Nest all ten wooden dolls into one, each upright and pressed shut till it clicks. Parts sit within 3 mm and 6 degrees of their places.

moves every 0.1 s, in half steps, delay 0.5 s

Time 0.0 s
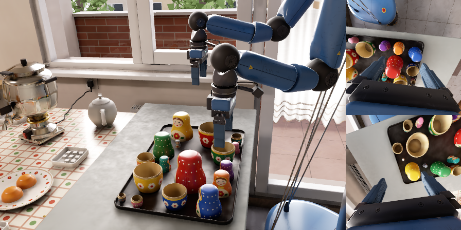C525 R526607561500600500465500406094e604562574 L535615454500600500465500406094e608578477

hold
R507496507500498502500
R516490516499494506500
R531484530501488512500
R545478544500484516500
R554472553500482518500
R559468560499478522500
R563468562501476522500
R565468562501476522500
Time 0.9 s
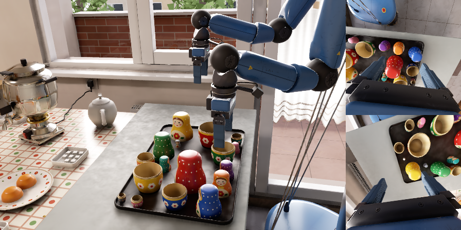C525 R528606564496600500469499405094e606564575 L535615454500600500465500406094e608578477

R563466562501476522500
R563466562501478524500
R563466562499478524500
R563466560499476522500
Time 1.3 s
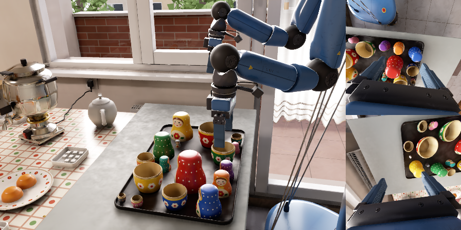C525 R540599576481598498484495401094e622573580 L535615454500600500465500406094e608578477

R563466560501476522500
R563464560501478522500
R559466558501478522500
R556470551502480520500
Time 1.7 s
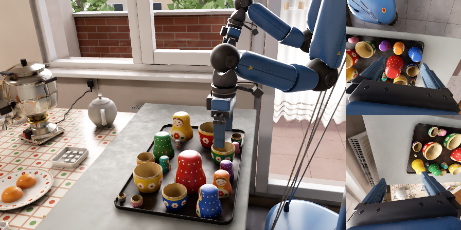C525 R554592590464593493503494400094e642578583 L535615454500600500465500406094e608578477

R545476542500484516500
R530484532501488510500
R518492518499494506500
R507496507500498502500
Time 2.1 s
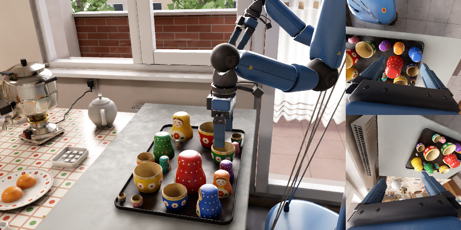C525 R569584603450585486522496402094e656579582 L535615454500600500465500406094e608578477

hold
hold
hold
hold
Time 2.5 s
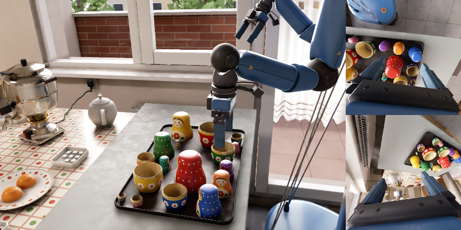C525 R578579611442579480533500406094e660579579 L535615454500600500465500406094e608578477

hold
B500501499
B499502497
B498503495
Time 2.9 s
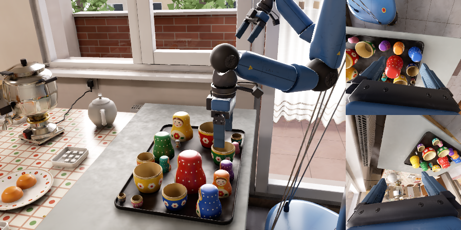C525 R578579611442579480533500406094e659579579 L535615454500600500465500406094e608578477

B497504494
B496506492
B496507490
L506496499 B495507489
B495508488
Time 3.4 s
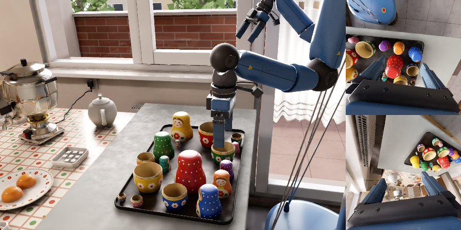C525 R578579611442579480533500406094e660579578 L535615454500600500465500406094e608578477

B494508488
B494508488
B495508488
B496509489
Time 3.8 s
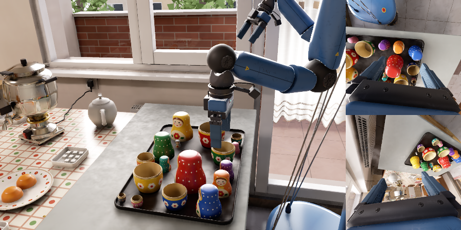C525 R580579610442579481531500405094e661579575 L533615454501600500463500407094e608578476

B496509489
B496508490
B496507491
B496506492
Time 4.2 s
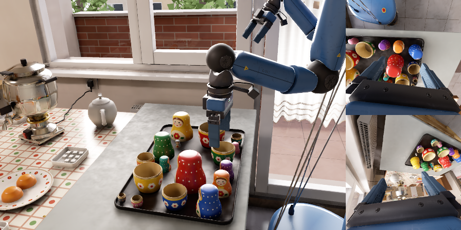C525 R586579609441579483527500404094e664579571 L533614455500600500459500409094e607578473

B497504493
B498503495
B498502497
hold
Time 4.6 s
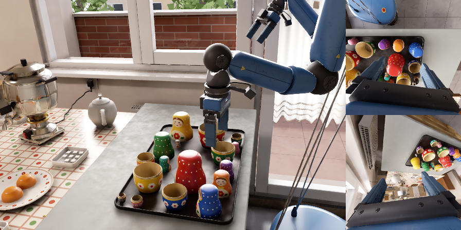C525 R589579607440579486524500403094e667579566 L530615455500600500456500410094e606578471

R498500500 B498504495
B494512484
B488521471
B483528461
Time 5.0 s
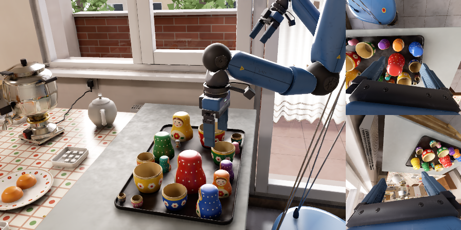C525 R592579606440579487522500402094e668579564 L530614455500600500454500411094e605578469

B481532456
B482532456
B484529461
B488521470
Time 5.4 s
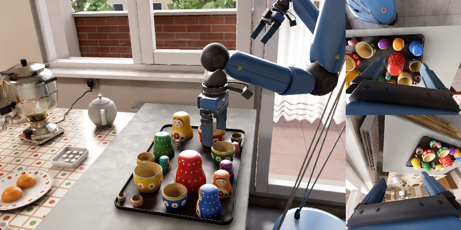C525 R593579606440579488520500402094e669579561 L528614456500600500452500412094e604578468

B493511483
hold
hold
hold
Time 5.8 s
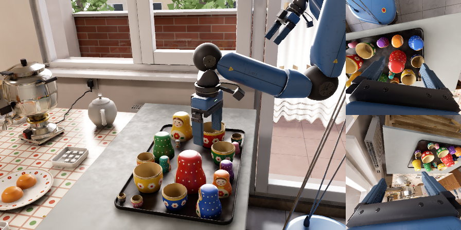C525 R607579596439579496507500400094e676579544 L523614457500600500441500419094e600578460

hold
hold
hold
hold
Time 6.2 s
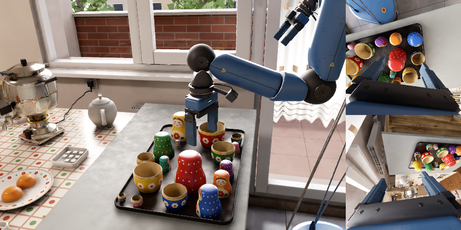C525 R612579592439579500501500400094e678579535 L520615457500600500436500423094e597578456

hold
hold
hold
L500488508501500504460
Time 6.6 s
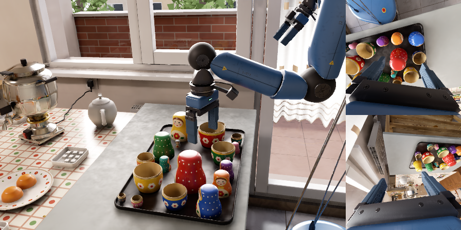C525 R612579594439579499501500400094e679579536 L521614459500600500437500423094e597578457

L499476516502500508460
L501470543502500510460
L503472571504498509500
L505478593506498507460
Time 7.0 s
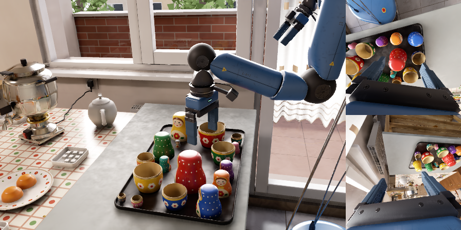C525 R612579593439579500501500400094e678579536 L521615458500600500437500423094e597578456

L508484603505498503461
L508492607504498501500
L508498605504498499500
L508500603503498497500
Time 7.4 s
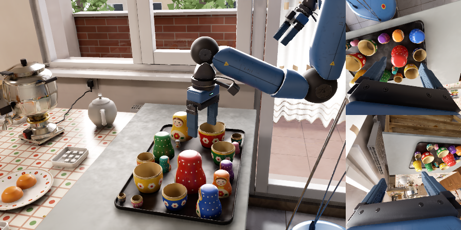C525 R612579593439579500501500400094e678579536 L520610463495600501437497423080e599579457

L508502605
L508506607504498499500
L508508607
L506510605502498502500
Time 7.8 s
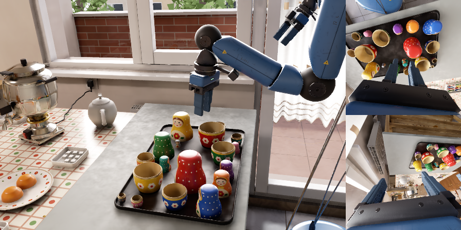C525 R612579593439579500501500400094e678579536 L522607485491600503438497421027e598578460

L506512605505498505500
L506514603505498505500
L506518603505498503500
L506522603505498503500
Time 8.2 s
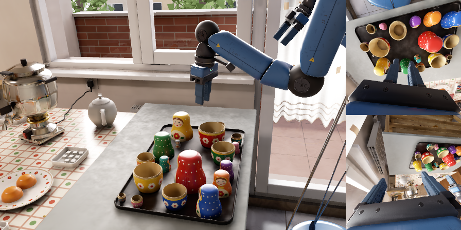C525 R612579593439579500501500400094e678579536 L524607508492600505439499420027e592577466

L505526601503498505500
L505532591503498503500
L504536577503500503500
L503536553503500503500
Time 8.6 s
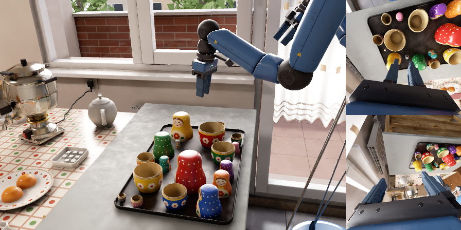C525 R612579593439579500501500400094e678579536 L526610531490599507441499420027e588575475

L502532528
L500520510
L498506500502500500500
hold
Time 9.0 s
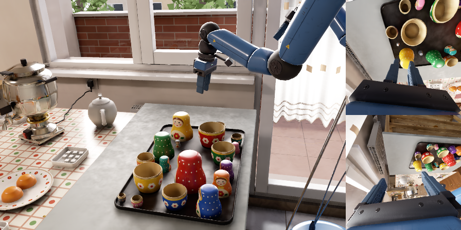C525 R612579593439579500501500400094e678579536 L528616553487599508442499419027e584571486

hold
hold
hold
R500502500 L500504500
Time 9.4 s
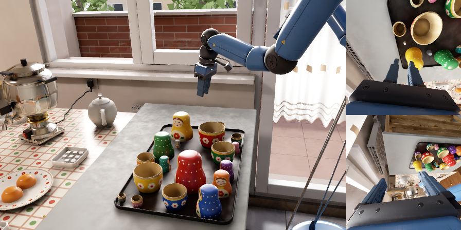C525 R612579593439579499501500400094e678579536 L528622561486599509442499419027e583569491

R500512500e500512500 L500512498e500512500
R500526500e500528500 L500524498e500528500
R500538500e500538500 L500538500e500538500
R500546500e503540495 L500548500e500540500
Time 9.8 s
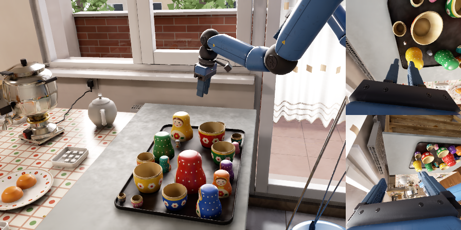C525 R612579593439579499501500400094e678579536 L528622561486598510442500419027e583569490

R500548500e503540493 L500550500e500540500
R500544500e502540498 L502544500e500540500
R502540500e500540500 L500538500e500540500
R502538498e500540500 L500536500e500540500
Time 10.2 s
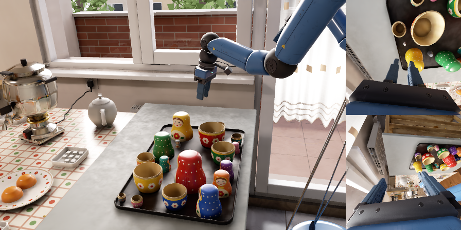C525 R612583593439579500501500400094e679582535 L528627561486598510442500419027e583572490

R500538498e500540500 L500538500e500540500
R500538500e498540502 L500538500e500540500
R500540500e500540500 L500540500e500540500
R500540500e500540500 L500540500e500540500
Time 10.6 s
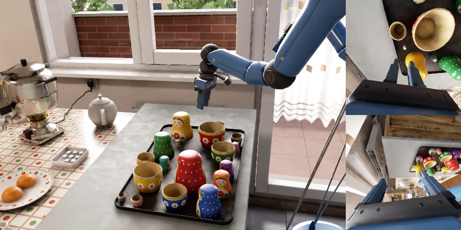C525 R612594593439579500501500400094e679591535 L528637561486598510442500419027e583580490

R500538500e498540502 L500538500e500540500
R500536500e498540502 L500536500e500540500
R500534500e498540502 L500534500e500540500
R500526500e495540507 L500526500e500540500
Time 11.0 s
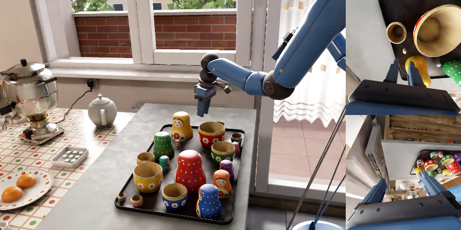C525 R612603593439579499501500400094e679600535 L528646561486598510442500419027e583589490

R500514500e495526507 L502514500e500526500
hold
hold
hold
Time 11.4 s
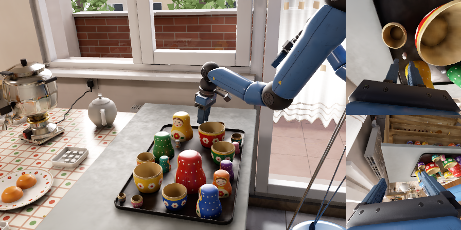C525 R612611593439579500501500400094e679609535 L528655561486598510442500419027e583598490

hold
L498502498
L497516497
L497528497
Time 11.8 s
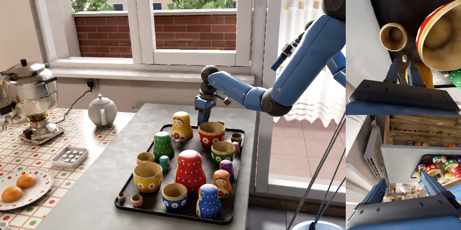C525 R612614593439579500501500400094e678614536 L528657561486598510442500419027e583604490

L499526496
L500518498
hold
hold
L500500500500500500473
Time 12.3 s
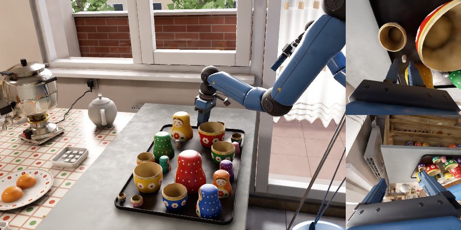C525 R612614593439579499501500400094e678614536 L528659561486598510442500419027e583604490

hold
hold
hold
hold
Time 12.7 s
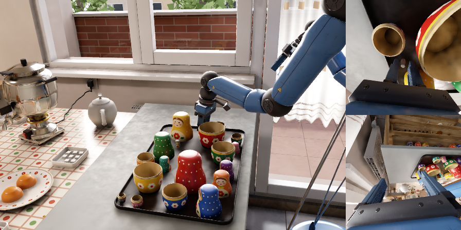C525 R612614593439579499501500400094e678614536 L528663561486598510442500419027e583604490

hold
hold
hold
L500482500
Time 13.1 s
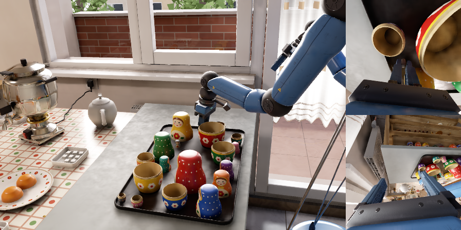C525 R612614593439579499501500400094e678614536 L528663561486598510442500419014e583604490

L500460498
L491442486500496500500
L479434470500492500500
L464438446500488500500
L452450428500484500500
L446462417498480500500
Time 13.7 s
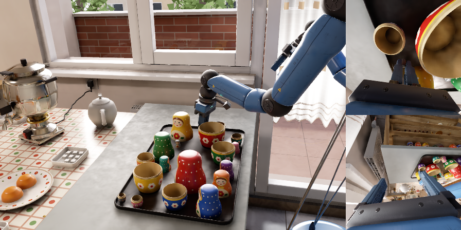C525 R612614593439579499501500400094e678614536 L528660561486598510442500419011e583604490

L443470414498480500500
L443476414500480500500
L443480414500480500500
L441484412498478500500
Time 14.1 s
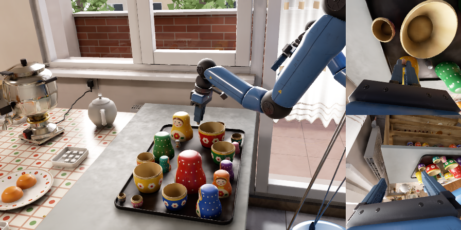C525 R612614593439579499501500400094e678614536 L522647552485598510448500415011e582605487

L441488412498478500500
L441490412500480500500
L440492410500480500500
L440496410498478500500
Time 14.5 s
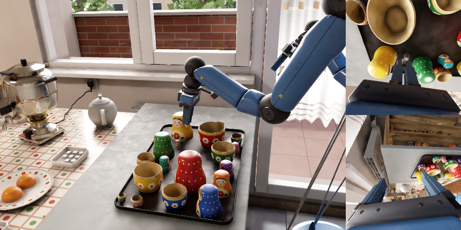C525 R612614593439579499501500400094e678614536 L509641533484598507462501408011e579606481

L441498412498478500500
L441500412500480500500
L442502412500480502500
L442504412498480502500
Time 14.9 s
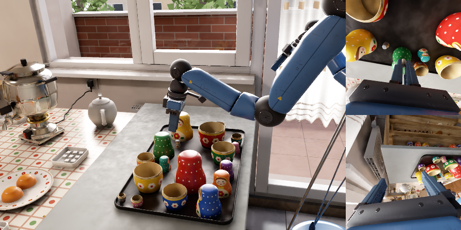C525 R612614593439579499501500400094e678614536 L495638513483598505477501403011e573605476

L441506412498480500500
L441510412500478500500
L442514412500478502500
L443520414498480502500
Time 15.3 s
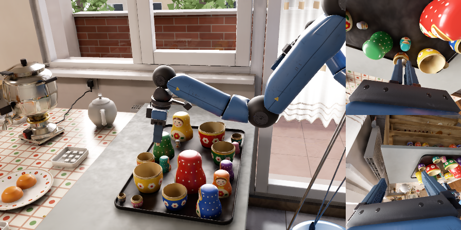C525 R612614593439579499501500400094e678614536 L482638494483599502493501400011e566603470

L443526416498482500500
L452536426500482500500
L461546441500486502500
L476546466498492502500
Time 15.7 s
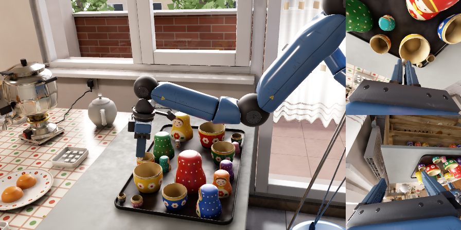C525 R612614593439579499501500400094e678614536 L469640474483599499509500400011e558598464

L492538490
L500522500
L502506502500500500500
hold
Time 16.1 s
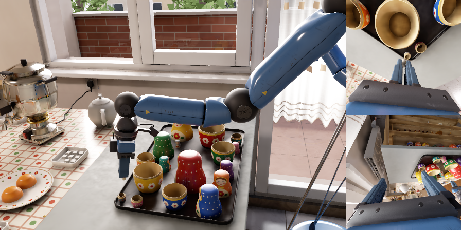C525 R612614593439579499501500400094e678614536 L457647457484599496523500403011e548591458

L500500500
hold
L500502500
L502510500
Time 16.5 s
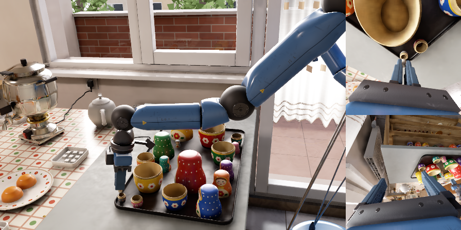C525 R612614593439579499501500400094e678614536 L455654454483598495525500403011e545589456

L502520500
L502526500
L500526500
L500520500
L500512500500500500510
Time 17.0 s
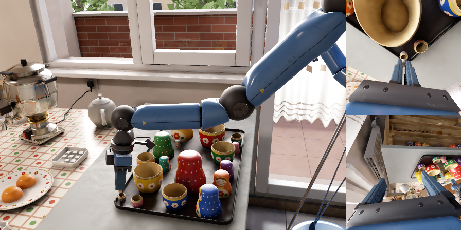C525 R612614593439579500501500400094e678614536 L455654454483598495525500403011e545588456

L500504500500500500508
hold
hold
hold
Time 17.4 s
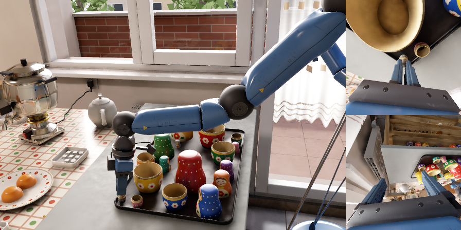C525 R612614593439579500501500400094e678614536 L455660454483598495525500403011e544588456

hold
hold
hold
hold
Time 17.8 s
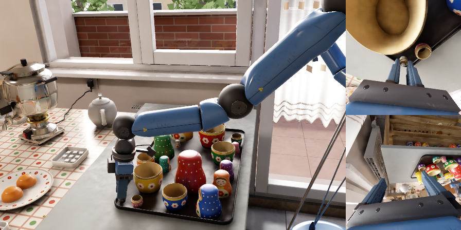C525 R612614593439579500501500400094e678614536 L455661454483598495525500403021e544587456

L500484500
L500466502500500500514
L509448514500502502500
L516436529500508502500
L529440549498514502500
L537448570498516502500
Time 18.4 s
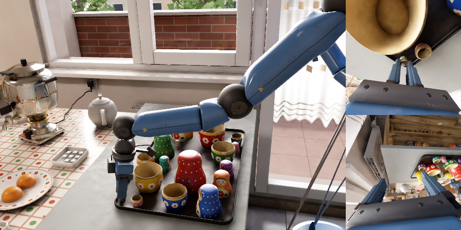C525 R612614593439579499501500400094e678614536 L455661454483598495525500403019e544587456

L544460581499518504500
L547468584499522504500
L549474586501522504500
L547478586501522504500
